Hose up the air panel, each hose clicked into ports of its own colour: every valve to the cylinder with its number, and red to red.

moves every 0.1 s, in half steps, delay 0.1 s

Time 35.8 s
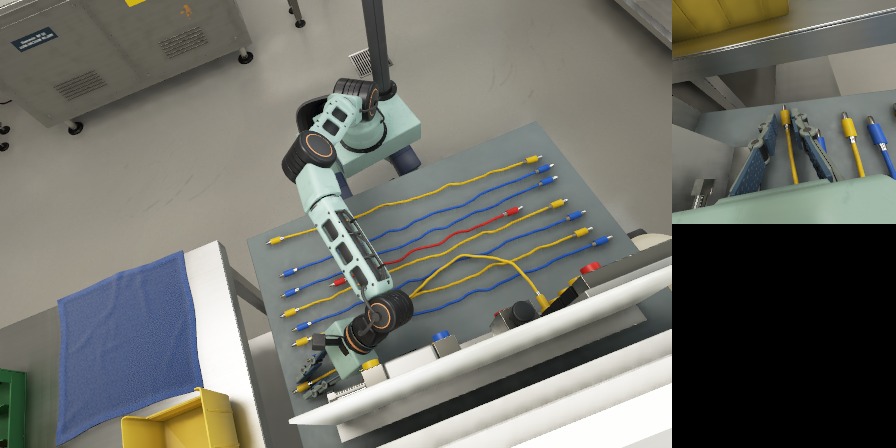C562 R439731267433564463451500587024e449678372

hold
hold
R502500501
hold
hold
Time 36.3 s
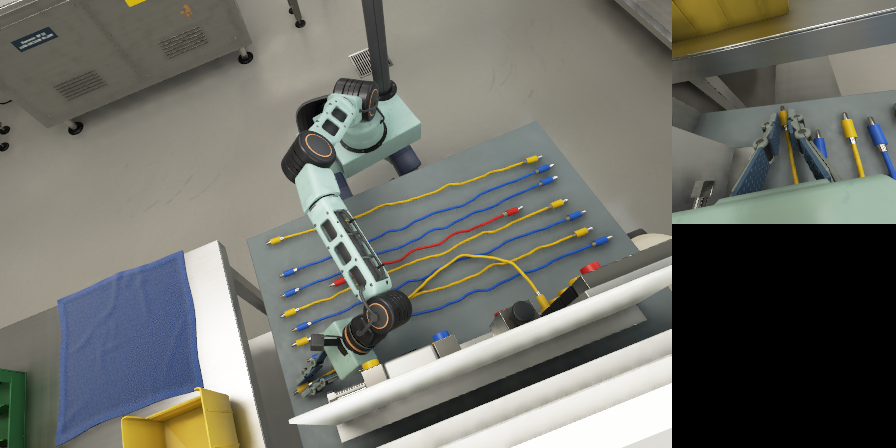C562 R439731267433565463451500587014e449678372

hold
hold
R497486507
R495468517
R504452534500494500500
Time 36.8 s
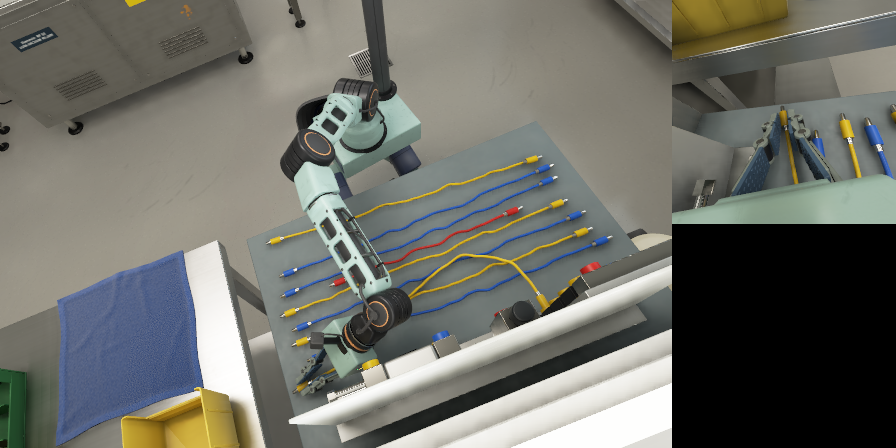C562 R439729268433565463451500587013e449677373

R514446545500486500500
R533452550500474500500
R551468549503466499500
R560478548503464499500
R563480547501464498500
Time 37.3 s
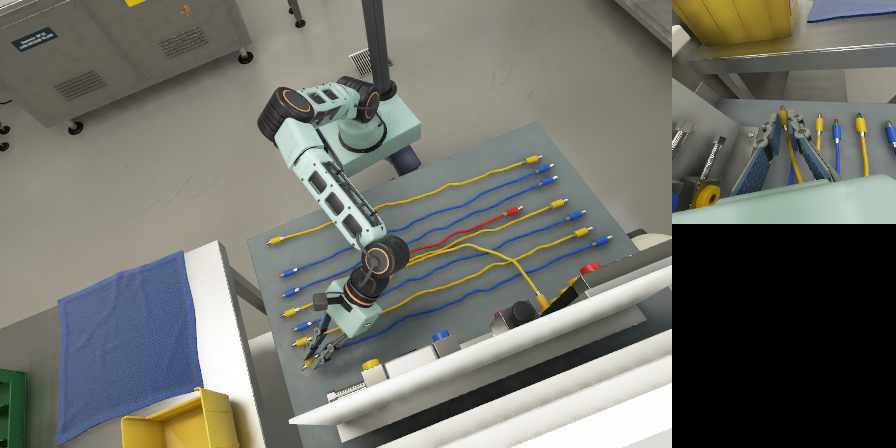C562 R447717281443564449433500575013e441661387

R562480545501464498500
R562482545501462498500
R561482546503462499500
R561482546503462499500
R562480545501464498500
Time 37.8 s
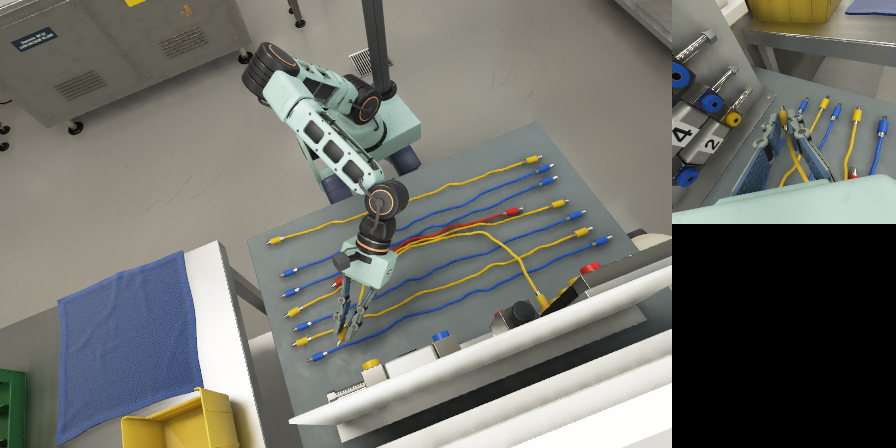C562 R464712294465564432411500546013e436649406

R560480544500464500500
R560482539500462500500
R558484537501462498500
R556486527501464498500e459514522
R558488522500462500500e455524505
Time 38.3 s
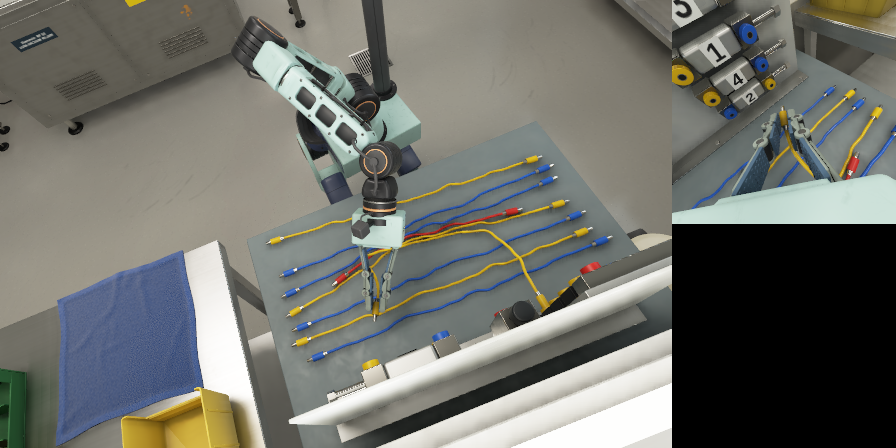C562 R481708305490564424401500513013e430644421

R555494509500462500500
R551496497501464498500
R547500485501466498500
R542502476500470500500
R535504471500476500500
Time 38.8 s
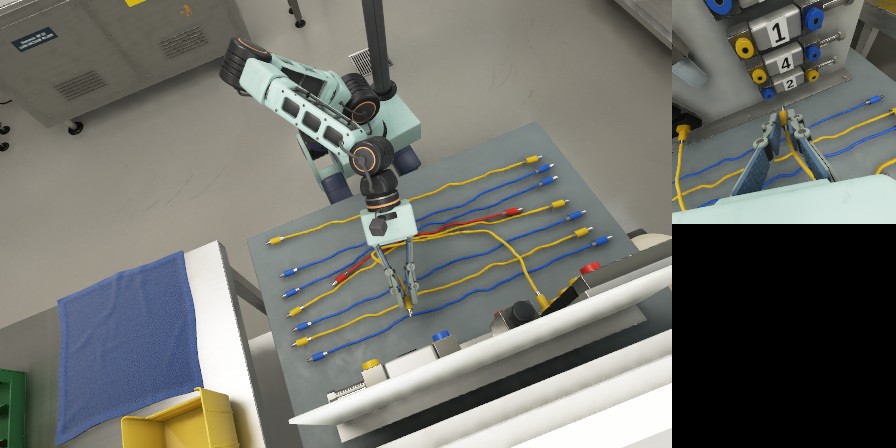C562 R495706305517564425402500478013e420652418

R532502470500482500500e492532456
R523502470500488500500e498524462
R514502476e506512474
R505500487e505504487
R502500496e502500496
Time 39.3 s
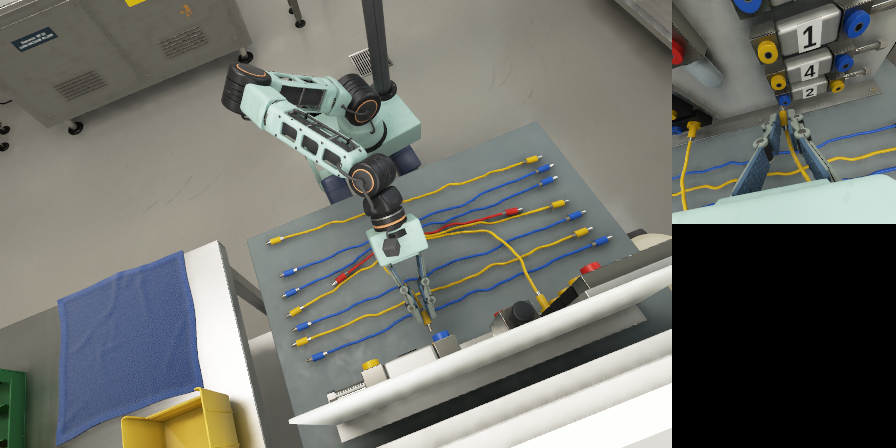C562 R502707298526565428406500467013e419658408

Re500498500
R500500500
R499496497
R500482483500498500500
R506470470
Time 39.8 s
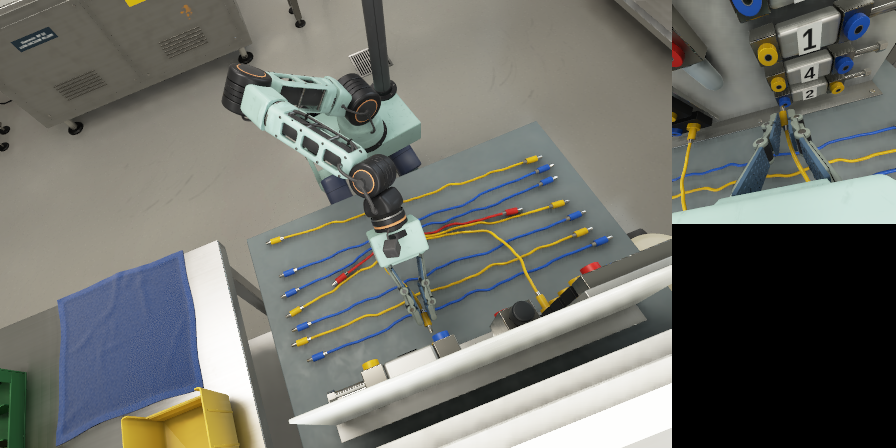C562 R502706297526564428406500467013e419658407

R506478470
R507492477
R507498483
R506500485
R503500486
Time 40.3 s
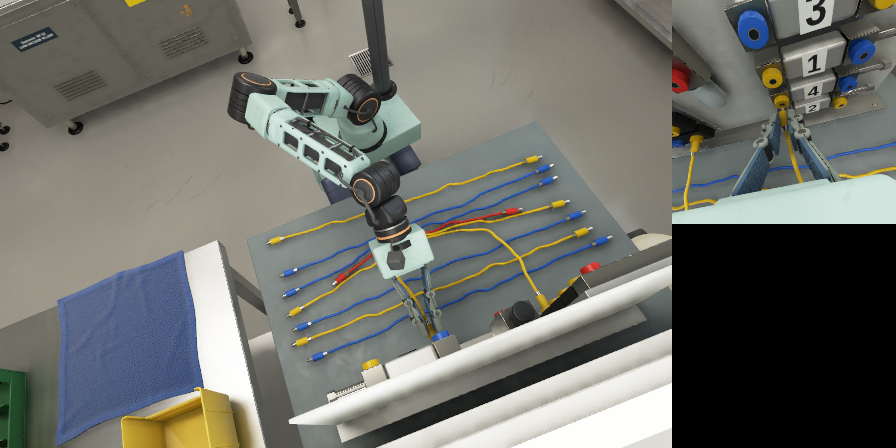C562 R504702290526564428406500466013e422660402

R503500486498500499500
R506500485
R508500481496500498500
R508500480
R508500475494500498500
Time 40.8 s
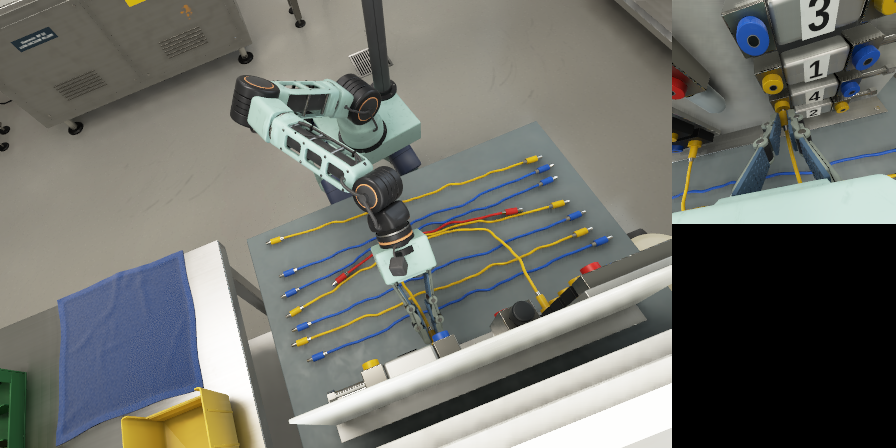C562 R504702288526564428406500466013e423660400

R509500471
R509500473493498497500
hold
R511500474
R511500474494500498500
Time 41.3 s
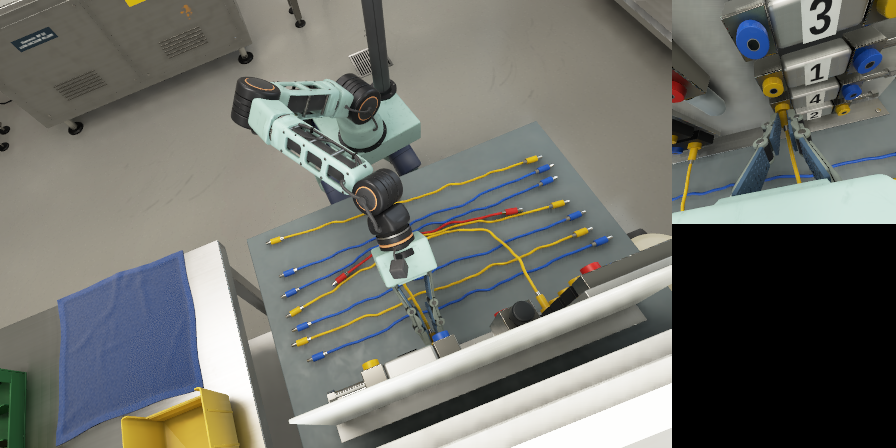C562 R505702287527564428406500466013e424661399

hold
hold
R507500483496500498500
R503500493498500499500
R503500499500498500500
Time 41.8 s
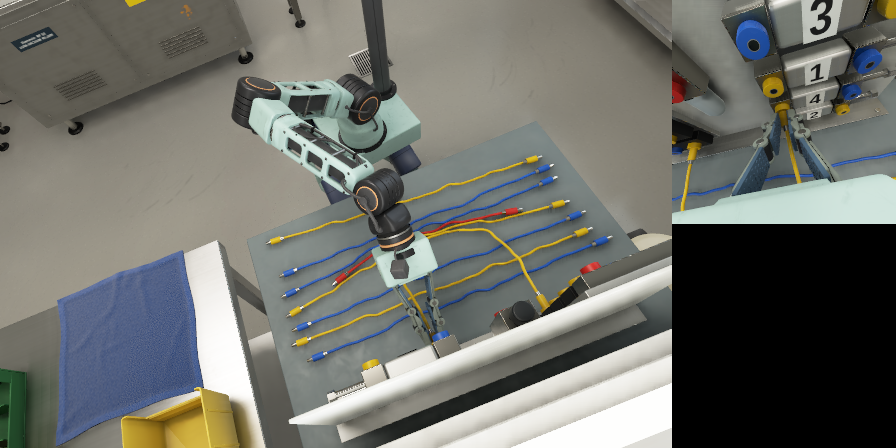C562 R505702286526564428406500466013e424661399

R500500504
hold
R500500504502500501500
hold
hold
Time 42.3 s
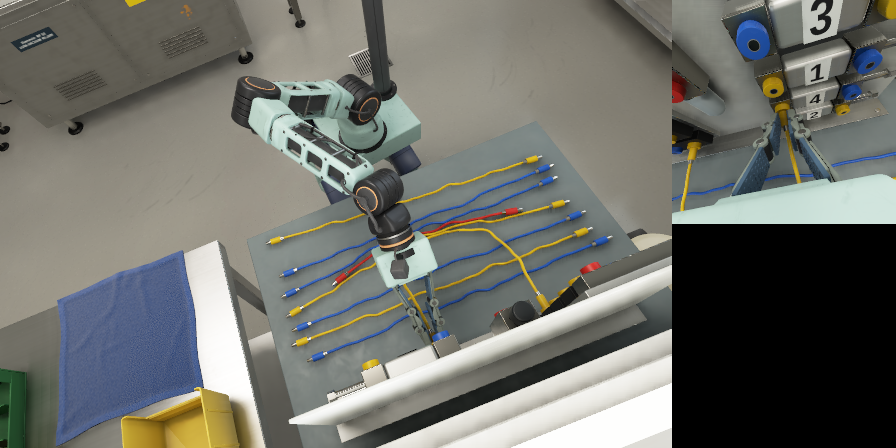C562 R505702286526564428406500466013e424660399

R500500500500500500500
hold
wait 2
R499500502500500500511
hold
hold
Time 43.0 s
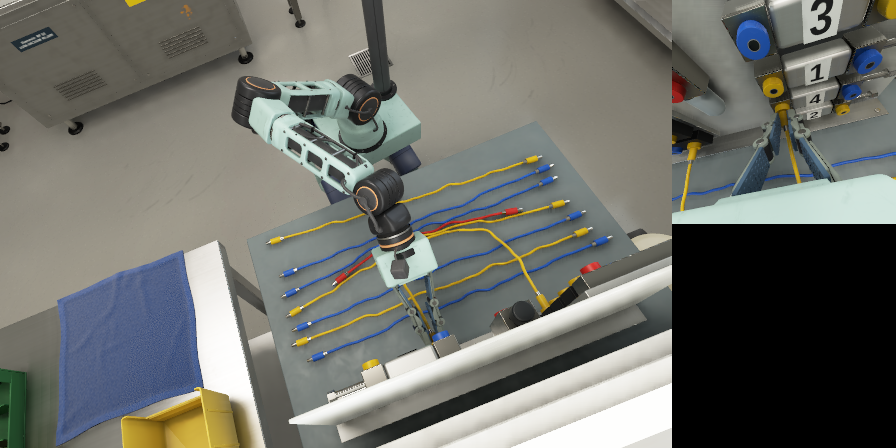C562 R505702286526564428406500466014e424660399

hold
R499498502
R496492516
R488484534
R481476557502496501500
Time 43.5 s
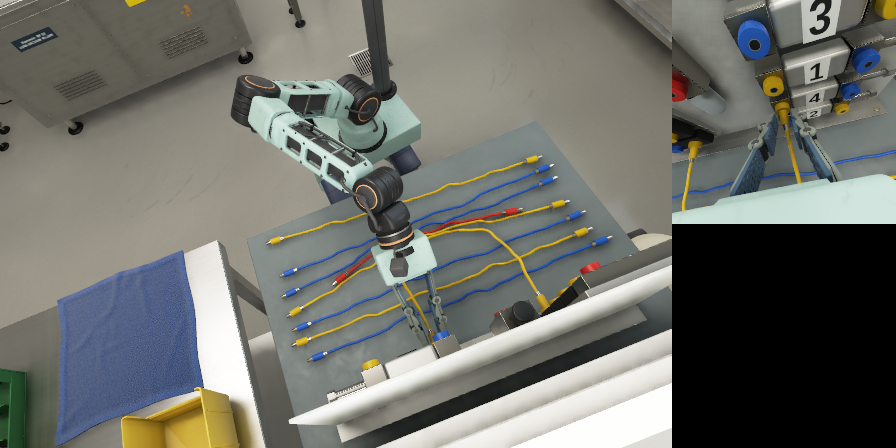C562 R504701288526564428406500466024e424660400

R477474577504492502500e458496554
R475476589504490502500e448506559
R474480595506488500500e444514559
R483482601508482501500e444522553
R495482602507478503500e448530542
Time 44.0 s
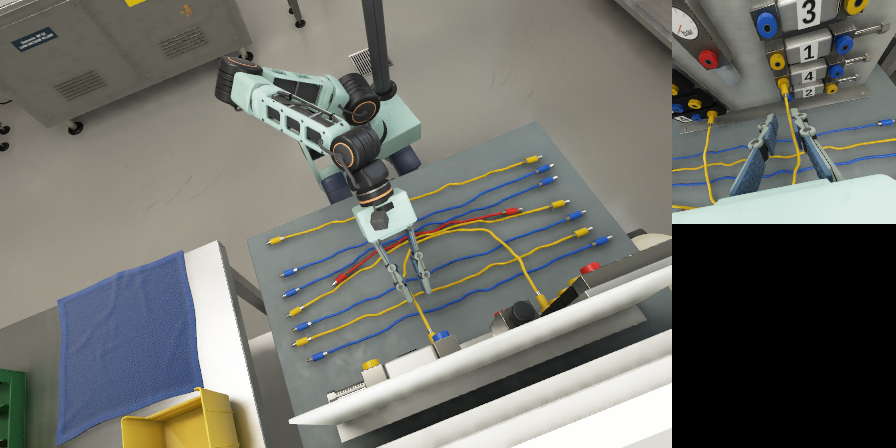C562 R498695309530566432409500459024e412659416

R517486596507472503500e462534519
R540490583509466504500e477530493
R558496565509464506500e494522467
R572498551507462505500e510516450
R582502538507462505500e523510438
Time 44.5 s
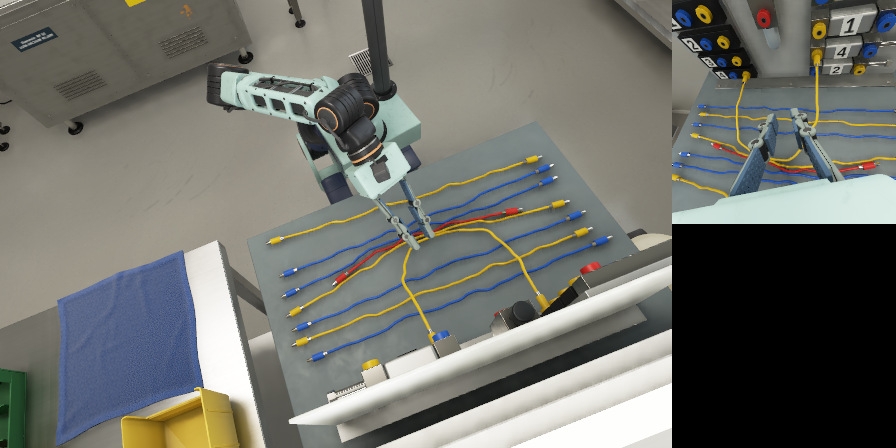C562 R504691333544571446423500437024e404666419

R586504527507464505500e534506432
R592504524505462504500e545506427
R590504524505464504500e549506432
R589506521505464504500e557506430
R589506519502464505500e562506432
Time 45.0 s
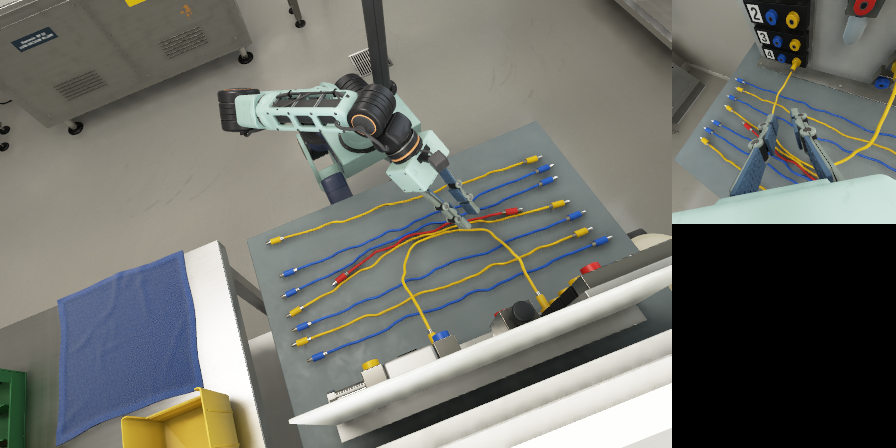C562 R528692342556576467449500414024e414668401

R592510518502464505500e569508431
R592514514502466505500e577510434
R594518508500464504500e585516435
R595522504500464504500e591520440
R596528498500464504500e601524444
